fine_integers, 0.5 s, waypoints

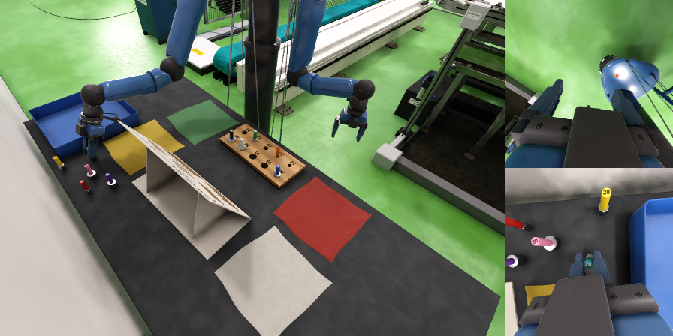R 595 -528 47, 41 -21 -89, -46 -89 0, 20. L 250 440 32, 0 0 -100, 0 -100 0, 94. Base. Camera 1181 192 786, -65 -11 -75, -20 98 3
59484,-52828,4684,28702,-6984,6953,2005,25028,44016,3187,31411,1,16,9400,0,0,0

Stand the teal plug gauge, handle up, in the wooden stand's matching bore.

59481,-52758,5891,28709,-6819,6872,21,25031,44017,3176,31414,1,13,9400,16,37,7
